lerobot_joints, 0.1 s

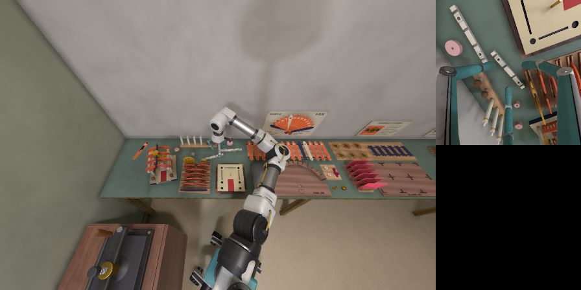R joints 143 95 -118 96 -95 106 112, 418 -566 132, 4 -5 -100, 37 93 -4, 60, tips 0 -36 199, 32 18 200, -32 18 200. Torso joints 250. Base. Head -59 53. Camera 127 -75 965, 31 -51 -80, -86 -51 0
{"j1.pos": 142.8, "j2.pos": 94.9, "j3.pos": -117.6, "j4.pos": 96.0, "j5.pos": -95.4, "j6.pos": 105.7, "j7.pos": 112.1, "grip.pos": 34, "thumb_x.pos": 0.0, "thumb_y.pos": -36.2, "thumb_z.pos": 199.4, "index_x.pos": 31.5, "index_y.pos": 18.2, "index_z.pos": 199.6, "middle_x.pos": -31.5, "middle_y.pos": 18.2, "middle_z.pos": 199.6, "t1.pos": 249.6, "forward.pos": 0.0, "left.pos": 0.0, "turn_left.pos": 0.0, "pan.pos": -59.3, "tilt.pos": 53.0}

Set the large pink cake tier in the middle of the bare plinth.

{"j1.pos": 140.1, "j2.pos": 97.0, "j3.pos": -116.4, "j4.pos": 88.0, "j5.pos": -99.6, "j6.pos": 102.6, "j7.pos": 104.8, "grip.pos": 34, "thumb_x.pos": 0.0, "thumb_y.pos": -36.0, "thumb_z.pos": 199.5, "index_x.pos": 31.8, "index_y.pos": 18.4, "index_z.pos": 199.6, "middle_x.pos": -31.8, "middle_y.pos": 18.4, "middle_z.pos": 199.6, "t1.pos": 249.7, "forward.pos": -0.1, "left.pos": -0.3, "turn_left.pos": 0.0, "pan.pos": -59.2, "tilt.pos": 53.0}
